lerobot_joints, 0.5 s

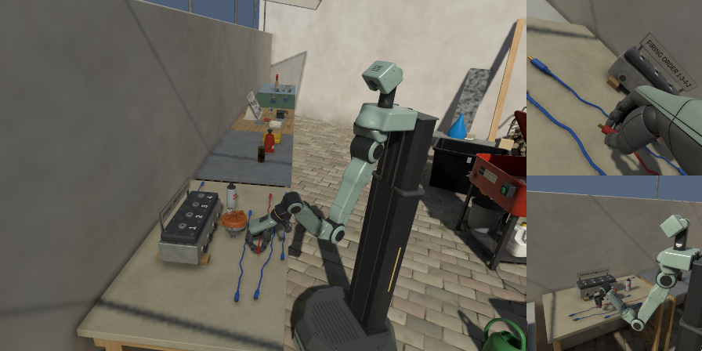R joints -20 16 121 -28 -106 23, 586 93 61, 0 -9 -100, 94 -34 3, 10, tips 19 40 149, 31 69 150, 8 70 150, -14 50 69. Torso joints 593. Base. Camera 887 1122 870, -26 -88 -40, -96 27 4
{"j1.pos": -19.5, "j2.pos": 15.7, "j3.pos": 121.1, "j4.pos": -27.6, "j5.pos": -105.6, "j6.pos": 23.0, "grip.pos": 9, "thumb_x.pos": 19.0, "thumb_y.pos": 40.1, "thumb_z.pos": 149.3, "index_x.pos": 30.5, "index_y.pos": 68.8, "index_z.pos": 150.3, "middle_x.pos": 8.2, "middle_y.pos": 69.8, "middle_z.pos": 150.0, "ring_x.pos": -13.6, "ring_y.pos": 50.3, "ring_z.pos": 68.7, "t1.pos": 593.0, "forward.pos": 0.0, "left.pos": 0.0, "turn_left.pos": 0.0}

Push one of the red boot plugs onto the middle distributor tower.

{"j1.pos": -23.0, "j2.pos": 18.4, "j3.pos": 124.0, "j4.pos": -43.7, "j5.pos": -107.2, "j6.pos": 1.0, "grip.pos": 0, "thumb_x.pos": 21.3, "thumb_y.pos": 62.3, "thumb_z.pos": 142.3, "index_x.pos": 28.4, "index_y.pos": 57.5, "index_z.pos": 146.2, "middle_x.pos": 7.2, "middle_y.pos": 59.7, "middle_z.pos": 145.9, "ring_x.pos": -13.6, "ring_y.pos": 52.3, "ring_z.pos": 67.7, "t1.pos": 593.1, "forward.pos": -0.1, "left.pos": 0.0, "turn_left.pos": 0.0}
